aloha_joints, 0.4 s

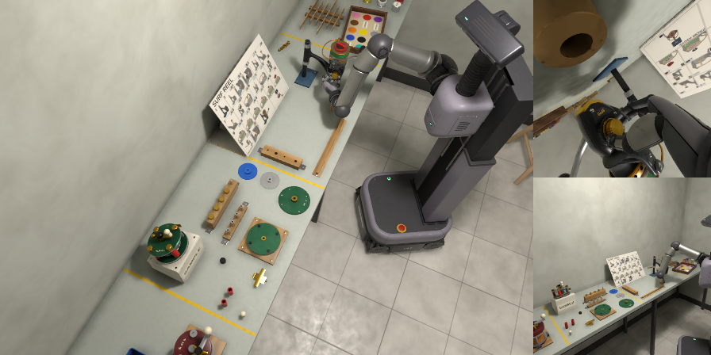R joints 120 7 13 104 -100 -98 65, 433 -316 114, -50 -87 0, 86 -50 -13, 22, tips 11 22 104, 20 56 105, 6 57 105, -8 36 47. Torso joints 696. Base. Camera 829 961 1515, -4 -50 -87, -100 8 0
[2.087, 0.130, 0.231, 1.809, -1.737, -1.715, 1.139, 0.27, 0.011, 0.022, 0.104, 0.020, 0.056, 0.105, 0.006, 0.057, 0.105, -0.008, 0.036, 0.047, 0.696, 0.000, 0.000, 0.000]

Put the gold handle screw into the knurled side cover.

[2.081, 0.113, 0.218, 1.807, -1.734, -1.723, 1.184, 0.41, 0.012, 0.014, 0.104, 0.020, 0.063, 0.105, 0.006, 0.063, 0.105, -0.008, 0.035, 0.049, 0.696, 0.000, 0.000, 0.000]
